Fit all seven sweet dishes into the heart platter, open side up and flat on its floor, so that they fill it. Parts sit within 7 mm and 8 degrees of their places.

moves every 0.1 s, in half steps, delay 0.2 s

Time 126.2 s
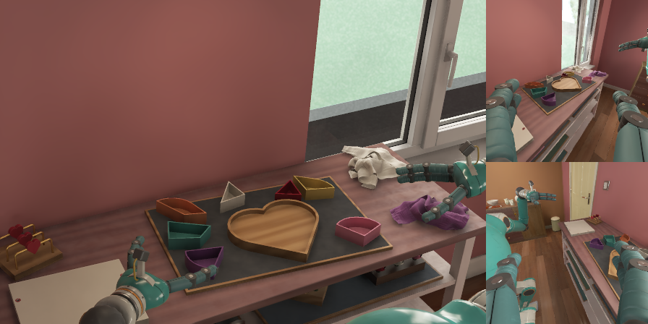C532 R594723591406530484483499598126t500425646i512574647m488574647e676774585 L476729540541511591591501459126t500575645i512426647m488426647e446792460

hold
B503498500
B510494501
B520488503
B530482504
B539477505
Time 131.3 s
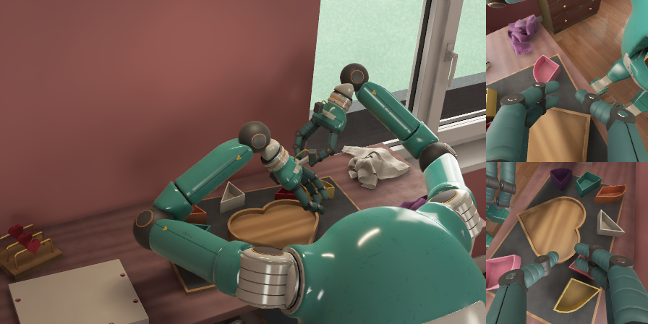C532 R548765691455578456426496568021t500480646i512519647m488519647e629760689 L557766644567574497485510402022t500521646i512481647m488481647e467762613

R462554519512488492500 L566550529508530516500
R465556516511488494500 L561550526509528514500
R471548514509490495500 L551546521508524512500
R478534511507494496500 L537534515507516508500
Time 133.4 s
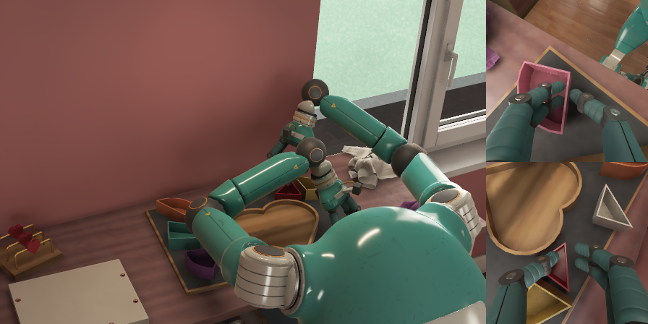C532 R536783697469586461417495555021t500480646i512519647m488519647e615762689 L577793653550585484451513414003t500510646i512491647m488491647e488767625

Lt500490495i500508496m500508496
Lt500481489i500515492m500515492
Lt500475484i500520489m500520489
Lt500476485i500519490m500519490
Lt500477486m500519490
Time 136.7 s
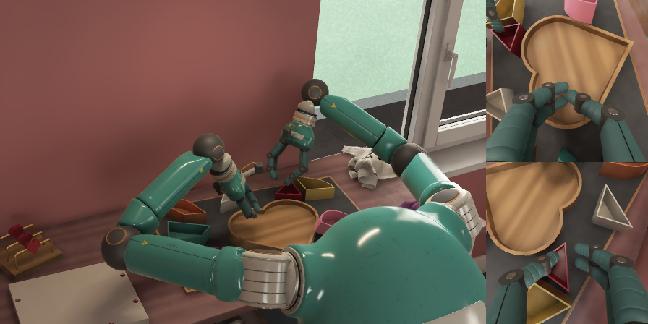C532 R536783697469586461417495555021t500480646i512519647m488519647e615762689 L517781654545587521519514403000t500509644i512492646m488492647e447760589

L585476495501508516500t500506500
L593486495502506518500
L599494493502506518500e564464580
L599498493501506516500
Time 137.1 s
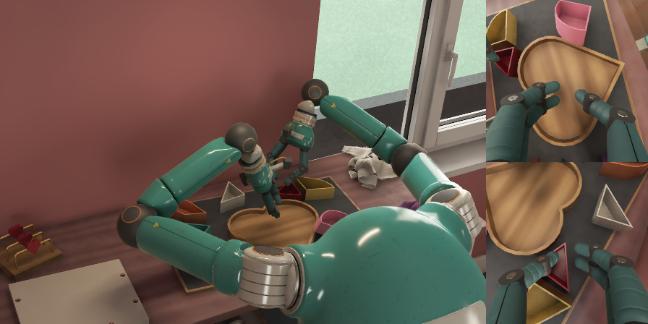C532 R536783697469586461417495555021t500480646i512519647m488519647e615762689 L534776654535591520512516402022t500520645i512481646m488481647e457753605

L597502495503506516500
L596506496503508516500
L589512494503508516500
L576518494503506516500
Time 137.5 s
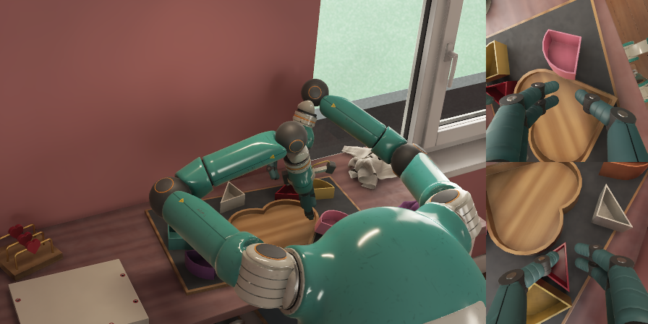C532 R536783697469586461417495555021t500480646i512519647m488519647e615762689 L555777653524595519505519402022t500520645i512481646m488481647e474747620

L553516495502504512500
L533510498501504508500
L515504499501502504500
hold
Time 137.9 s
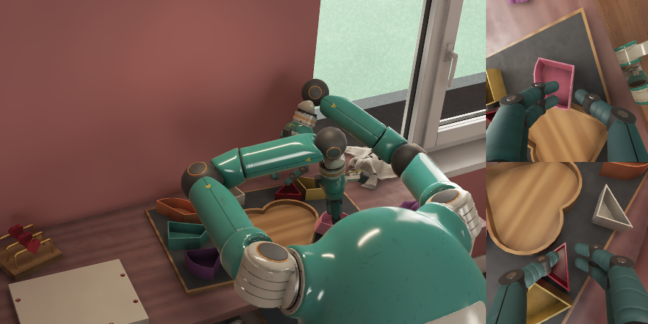C532 R536783697469586461417495555021t500480646i512519647m488519647e615762689 L567780652516597520499520402022t500520645i512481646m488481647e487743628

hold
L500508500499498498500
L500518500
L500526500
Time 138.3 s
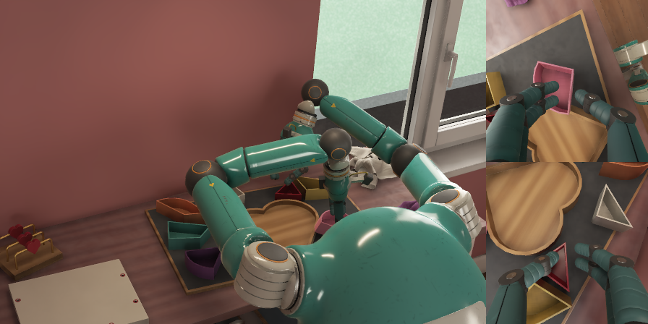C532 R536783697469586461417495555021t500480646i512519647m488519647e615762689 L567780652516597520500520402022t500520645i512481646m488481647e488744628

L500530500499500498500t500496500i500504500m500505500
L500530500t500495500i500505500
L500528500m500505500
L500522500t500495500i500505500m500506500
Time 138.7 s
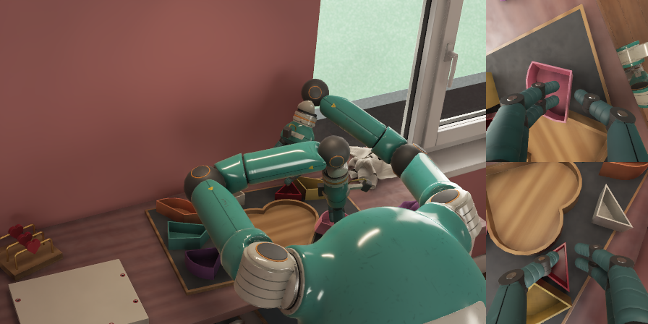C532 R536783697469586461417495555021t500480646i512519647m488519647e615762689 L567787652516597520500520402017t500517645i512483647m488484647e487748627

L500516500t500495500i500505500m500505500
L500508500i500505500m500505500
Lt500495500i500505500m500506500
Lt500495500i500505500m500506500
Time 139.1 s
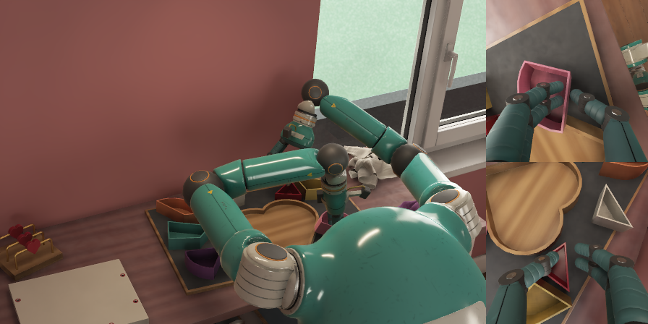C532 R536783697469586461417495555021t500480646i512519647m488519647e615762689 L567790652516597520500520402006t500512645i512489647m488490647e487750627

Li500505500
Lt500499500i500501500m500502499
Lt500490495i500507497m500509496
Lt500481489i500514493m500516492
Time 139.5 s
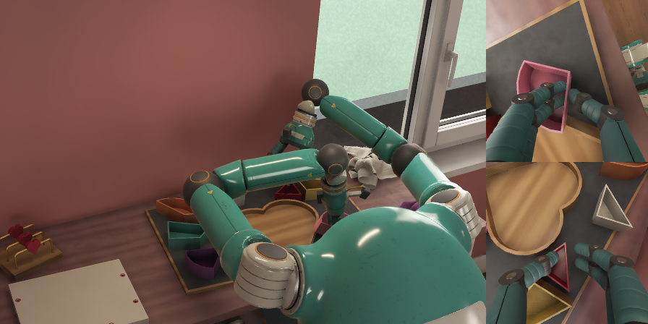C532 R536783697469586461417495555021t500480646i512519647m488519647e615762689 L568790652516597520500520402000t500510646i512492647m488492648e487750627

Lt500475484i500519489m500521488
Lt500476485i500518490
L500492500t500476486i500519490m500521489
L498480501
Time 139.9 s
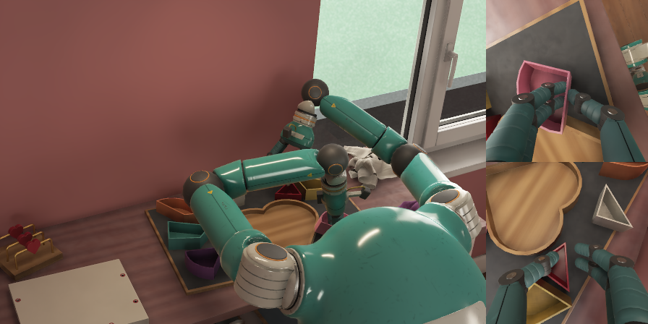C532 R536783697469586461417495555021t500480646i512519647m488519647e615762689 L567790652516597520500520402000t500507644i512493646m488494647e487750627

L490462501499498498500
L477448501499498496500
L454448502499496490500
L432456504499494485500
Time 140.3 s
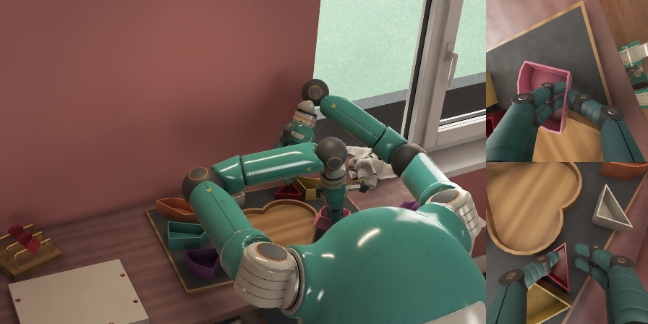C532 R536783697468586461417495555021t500480646i512519647m488519647e615762689 L565783652518597519501519402000t500507644i512493646m488494647e485746626

L413472505499494484500
L405484506496494482500
L403496507496494482500
L403504507499494484500
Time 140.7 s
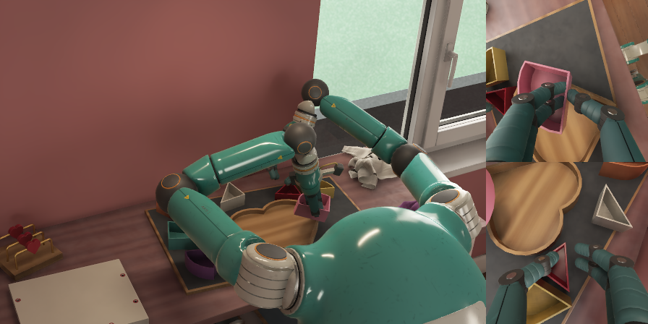C532 R536783697468586461417495555021t500480646i512519647m488519647e615762689 L548776653528594519508518402000t500507644i512493646m488494647e468749616

L401514507499494484500
L403520507499494484500
L411524506499494484500
L425522504499494484500
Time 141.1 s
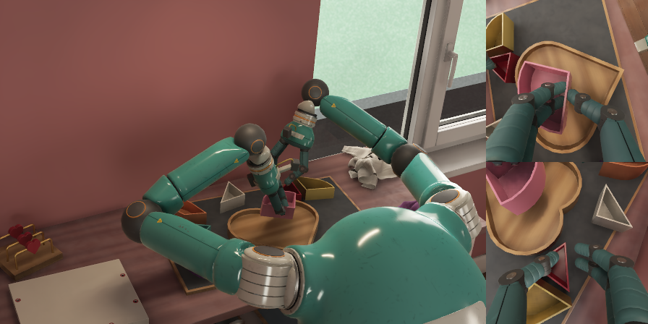C532 R536783697468586461417495555021t500480646i512519647m488519647e615762689 L527779654539590520515515402000t500507644i512493646m488494647e452756598

L446516503498496488500
L469510502500496494500
L486504502501498497500
hold
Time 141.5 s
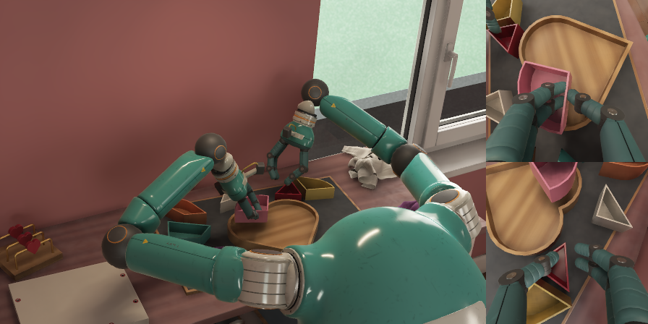C532 R536783697468586461417495555021t500480646i512519647m488519647e615762689 L515782655547586521520513403000t500507644i512493646m488494647e447760587

hold
hold
L500510500504500499500
L502520499508500497500
L499518498
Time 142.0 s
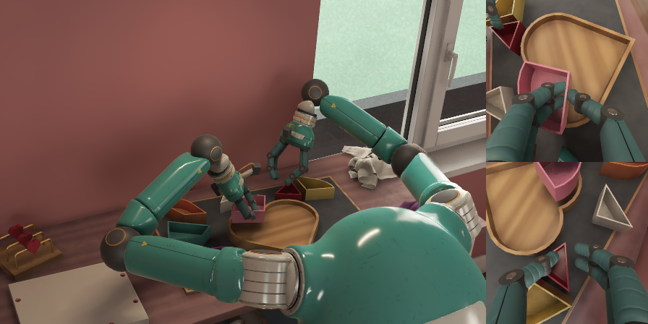C532 R536783697469586461417495555021t500480646i512519647m488519647e615762689 L514782655547586521520514403000t500507644i512493646m488494647e446761586

L499510498
L500508500
L500512500
L499514503e498500494
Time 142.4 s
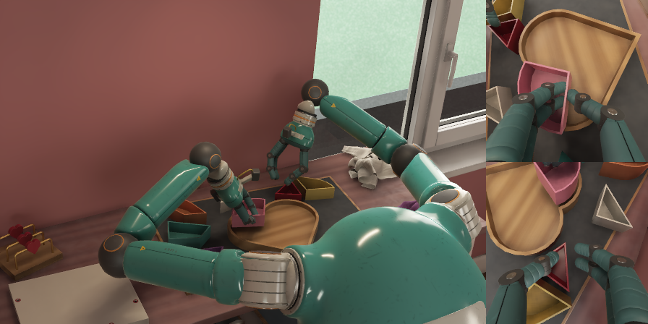C532 R536783697469586461417495555021t500480646i512519647m488519647e615762689 L514786655548584524520516403000t500507644i512493646m488494647e446763584

L499512503
L499510503
L498510501502500499500
hold
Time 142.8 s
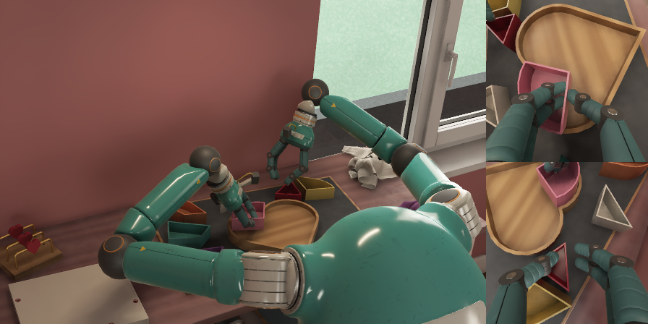C532 R536783697468586461417495555021t500480646i512519647m488519647e615762689 L514789655548584524520516403000t500507644i512493646m488494647e446764584

hold
hold
R500508500 Lt500488494i500510495m500511495
R501518502501498497500 Lt500499500i500501500m500501500
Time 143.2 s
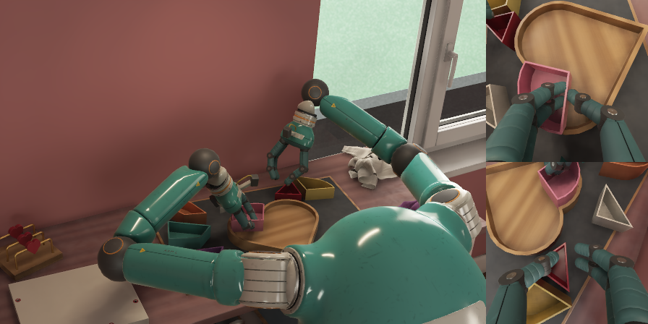C532 R536783697469586461417495555021t500480646i512519647m488519647e615762689 L514790655548584525520517403000t500507644i512493646m488494647e445764583

R501526502 Lt500501500i500499500m500499500
R500530500t500505500i500496500m500496500 Lt500503500i500498500m500497500
R500532500i500495500m500495500 Lt500503499i500497499m500497499
R500530500t500505500i500495500m500495500 Lt500508500i500492500m500491500
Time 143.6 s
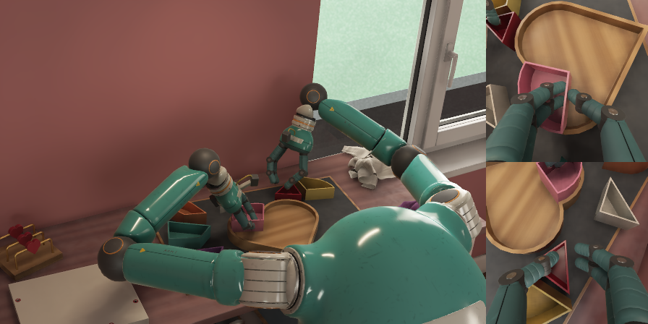C532 R537788697470587461416495554020t500481646i512518647m488518647e616764688 L514789655548584525520517403001t500510645i512491647m488492647e445764583

R500524500t500505500i500495500m500495500 Lt500510500i500490500m500490500
R500516500t500505500i500495500m500495500 Lt500508501i500492500
Rt500505500i500495500m500495500 Li500496500
Rt500505500i500495500m500495500
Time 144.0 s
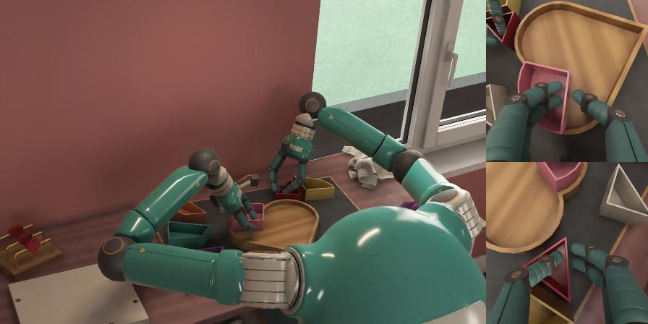C532 R537793697470587461416495554008t500487646i512512647m488512647e616767688 L514790655548584525520517403019t500519645i512483646m488483647e445764583

Rt500505500i500495500m500495500
Rt500505500i500495500m500495500
Rt500506497i500496498m500496498
Rt500515491i500489494m500489494
R500502500t500523485i500482490m500482490
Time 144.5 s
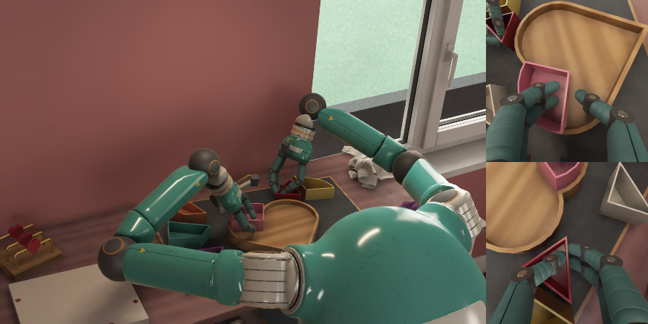C532 R537793697470587461416495554000t500491647i512508648m488508647e616767688 L514790655548584525520517403022t500520646i512482646m488481647e445764583

Rt500524485i500481490m500481490
R500498500i500481490m500481490
R500488500 L500492500
R500476500 L500482500
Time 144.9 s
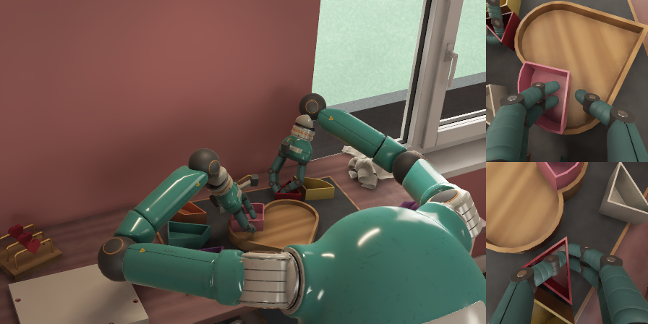C532 R537793697470587461416495554000t500493645i512507646m488507646e617767688 L514790655548584525520517403022t500520646i512482646m488481647e445764583

R499456498500506500500 L500464500
R501438496500512500500 L500450500
R502436493500522500500 L497450499500494500500
R501448489498532501500 L494462496498488501500
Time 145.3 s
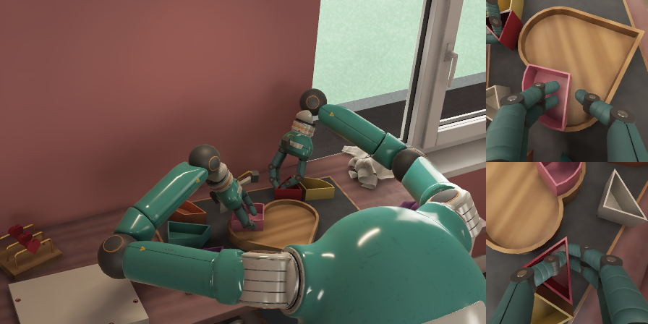C532 R536787697469587462418495557000t500493645i512507646m488507646e616763688 L514784655548584525520517403022t500520646i512482646m488481647e446761585

R499466485498536501500 L489474493498478501500
R498480482500536500500 L482484491500470500500
R499490477500536500500 L473492490500466500500
R498496473498536501500 L467498488500464500500
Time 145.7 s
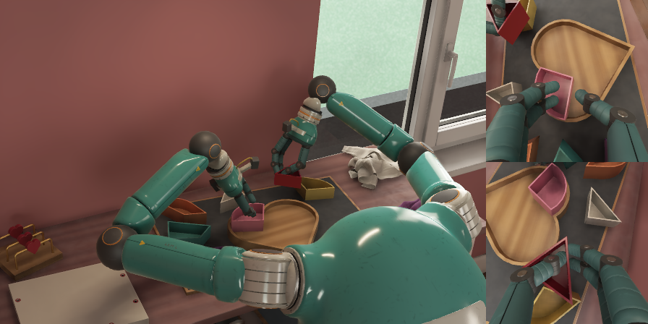C532 R536777695461587470433495574000t500493645i512507646m488507646e622761689 L512776654544584530532516406022t500520646i512482646m488481647e444756582

R497500472498536501500 L463500485500464500500
R496498470500536500500 L461500483498464501500
R496500470500538500500 L459500484498464501500
R496500468498538501500 L459502484498464501500
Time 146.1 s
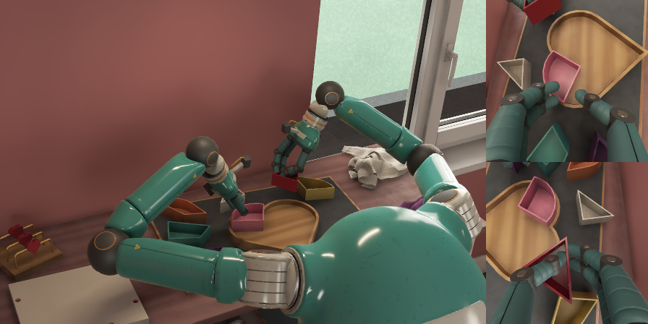C532 R535776689454587482455495589000t500493645i512507646m488507646e627762689 L505776651535584540555516418022t500520646i512482646m488481647e441753573

R496500468498536501500 L459504484500464500500
R496498468500536500500 L461506485500464500500
R496500468500536500500 L463514485498464501500
R496500468500536500500 L467520488498464501500
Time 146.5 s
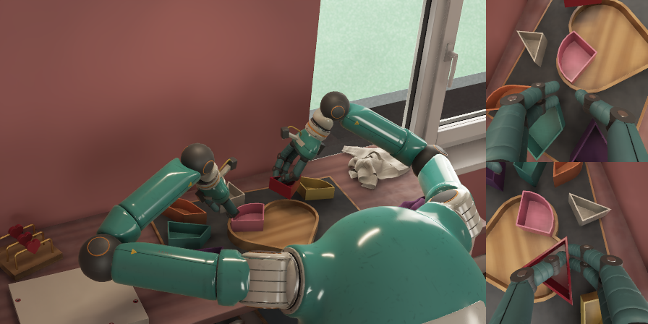C532 R535776683450587495481495598000t500493645i512507646m488507646e628762689 L496776648523585548575516436022t500520646i512482646m488481647e439750564

R494500468500536500500 L472524490500464500500e499488477
R494498468498538501500 L479522492500466500500
R494498470498538501500 L485516494500474500500
R496500474500536500500 L492512496500482500500
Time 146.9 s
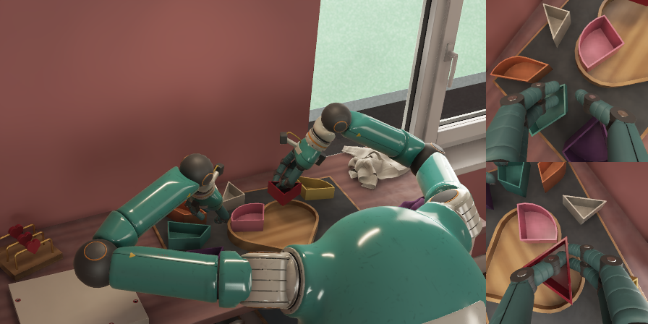C532 R533776676451586509509494599000t500493645i512507646m488507646e625761689 L488780646509585552589516458022t500520646i512482646m488481647e438748559

R496502476500536500500
R495504478500538500500e461484502
R496508482500538500500e467472502
R498508486498534501500e473466501
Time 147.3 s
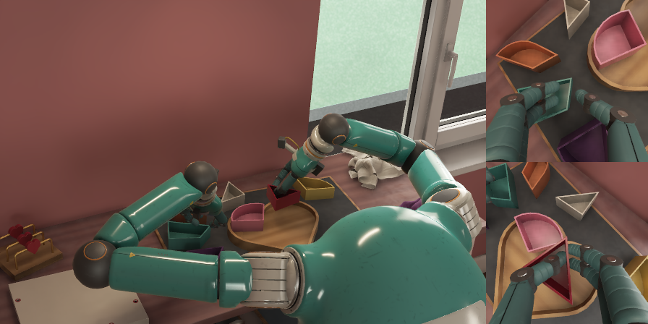C532 R532777670456586525539494592000t500493645i512507646m488507646e617759689 L487783645504585552594516468022t500520646i512482646m488481647e438749559

R499506490498526501500e481470500
R498506494499518498500e485478501
hold
R500500500500502500500
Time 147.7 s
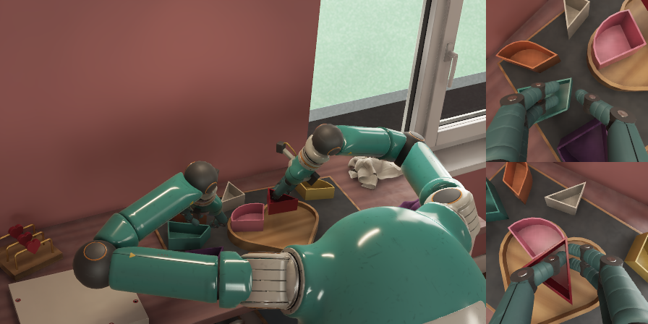C532 R532778669461586532556494583000t500493645i512507646m488507646e612752689 L487782645504585552593516468022t500520646i512482646m488481647e438748559

hold
hold
R498510501497502499500e503498501
R498520501495502497500e504496501
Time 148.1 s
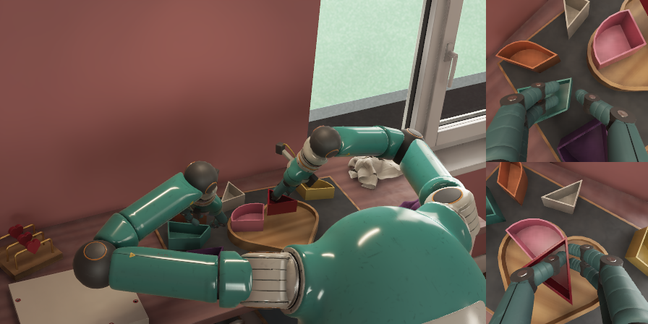C532 R532778669462586533558494582000t500493645i512507646m488507646e612752689 L487782645504585552593516468022t500520646i512482646m488481647e438748559

R498522501e507496502
R500518500e506494500
R497516499e504500501
R497514499501502502500m500480489
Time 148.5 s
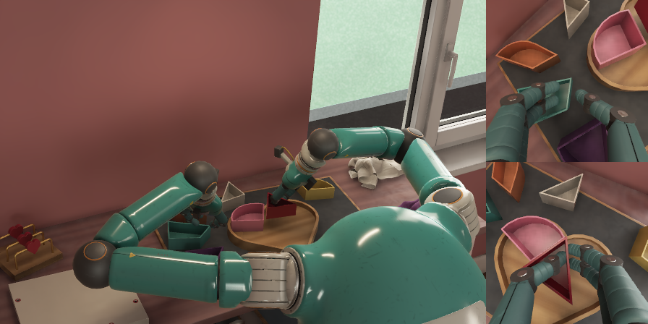C532 R532782669463587532558495581000t500493645i512507646m488507646e613751690 L487783645504585552593516468022t500520646i512482646m488481647e438749559

R497518499
R496516501
R498516501
R500514500
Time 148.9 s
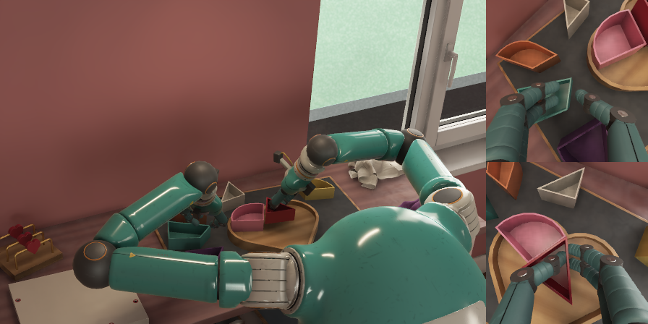C532 R531786669463587532559495581000t500493645i512507646m488507646e613753690 L487782645504585552593516468022t500520646i512482646m488481647e438749559

R500512500
R498512501
R498512501
R498510501
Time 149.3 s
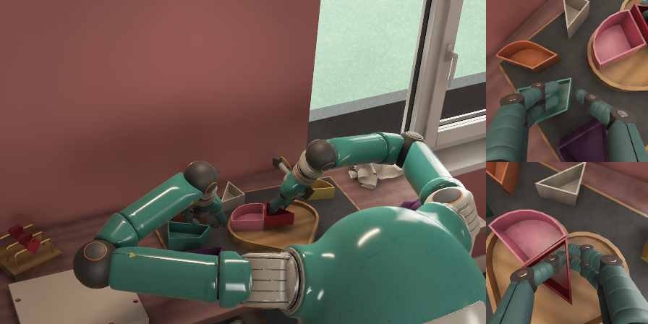C532 R531789669463587532559495581000t500493645i512507646m488507646e614755689 L487782645504585552593516468022t500520646i512482646m488481647e438749559

hold
hold
Rt500517491i500485493m500485493 L498508501
Rt500506497i500495498m500495498 L498518501
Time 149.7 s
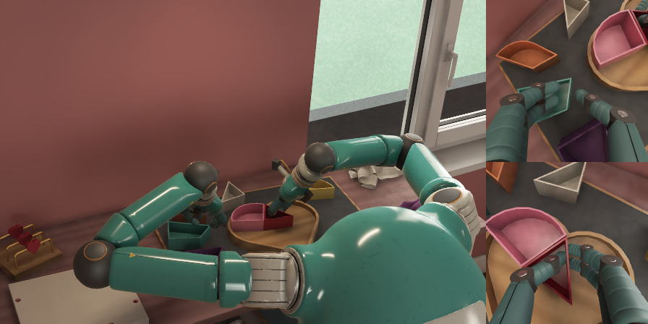C532 R531790669463587532559495581000t500493645i512507646m488507646e614756689 L487782645504585552593516468022t500520646i512482646m488481647e438748559

Rt500499500i500501500m500501500 L498526501
Rt500498500i500502500m500502500 L500530500t500496500i500504500m500505500
Rt500497500i500503500m500503500 L500530500t500495500m500506500
Rt500496500i500504500m500504500 L500528500t500495500i500504500
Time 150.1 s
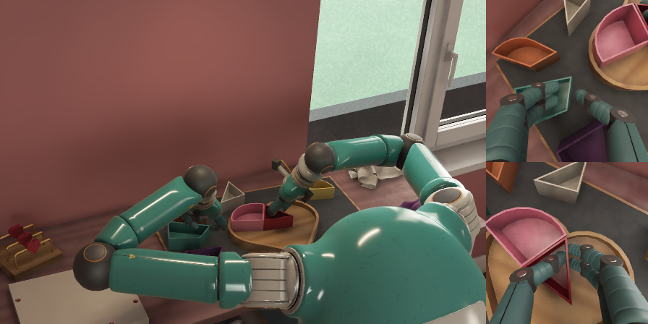C532 R531790669463587532559495581000t500491645i512508646m488508646e614756689 L487787645504585552593516468022t500520646i512482646m488481647e438751558

Rt500489500i500510500m500510500 L500522500t500495500i500505500m500506500
Rt500491500i500508500m500508500 L500516500t500495500m500506500
Ri500506500 Lt500495500i500505500m500506500
Lt500495500i500505500m500506500
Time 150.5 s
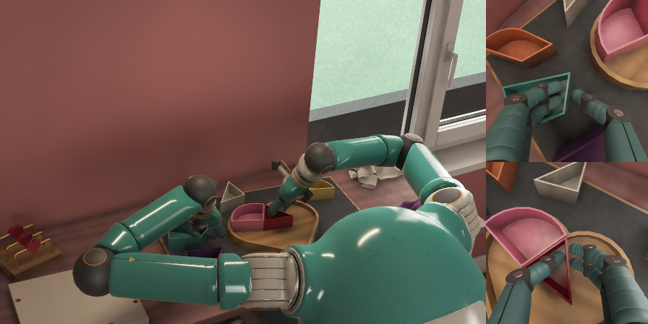C532 R531790669463587532559495581013t500484645i512514646m488515646e614756689 L487792645504585552593516468010t500514646i512487646m488488647e438753557

Rm500501500 L500500500t500495500i500505500m500506499
Ri500501500 Lt500497500i500505500m500502499
Lt500499499i500502500m500502499
Lt500490495i500507497m500509496
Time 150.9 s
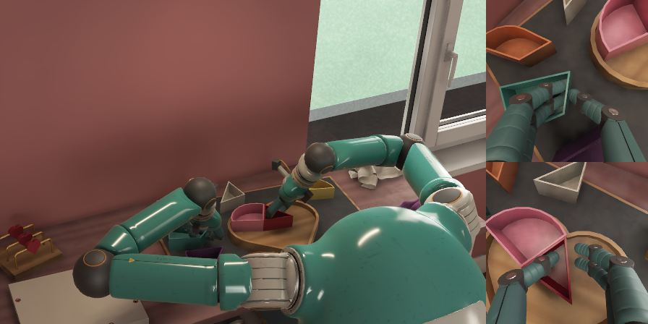C532 R531790669463587532559495581021t500480645i512518646m488518646e614756689 L487793645504585552593516468000t500509646i512491647m488492647e438753557

Lt500480489i500514493m500517492
Lt500474484i500519489m500522488
L498498501t500475485m500521489
R500492500 L500490500
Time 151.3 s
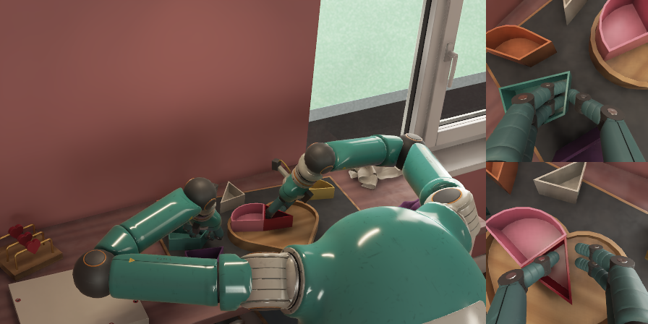C532 R531790669463587532559495581021t500480645i512519646m488518646e614756689 L487793645504585552593516468000t500507645i512493646m488494647e438753557

R500480500 L500476500
R502460499 L504456501500496500500
R503444501 L513440502500488500500
R506434511 L525438505500478500500
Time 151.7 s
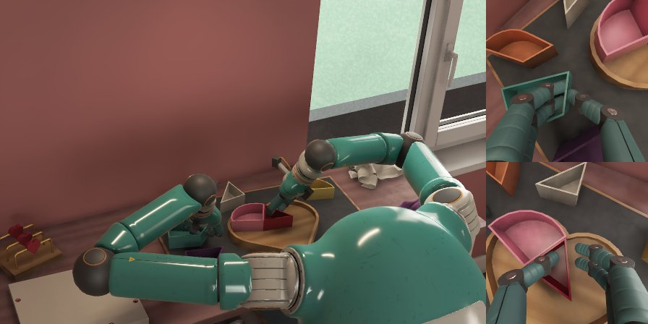C532 R531786669463587532559495581021t500480645i512519646m488518646e613753689 L487788645503585552594515469000t500507645i512493646m488494647e438751558

R511434522 L538450506500470500500
R523444543 L551466507500464500500
R533454561 L562478509500464500500
R543470579 L575490511500464500500e550486625
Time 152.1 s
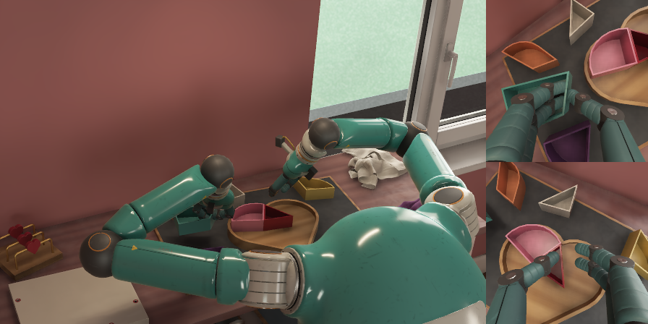C532 R533772674463587532559495581021t500480645i512519646m488518646e616746690 L494777646493585552598515489000t500507645i512493646m488494647e441750575

R546482588 L584498512500464500500e565466626
R549492591 L587498514500464500500e577448618
R548498589 L587498514500464500500e586440607
R544500582 L587500514500464500500e596436595
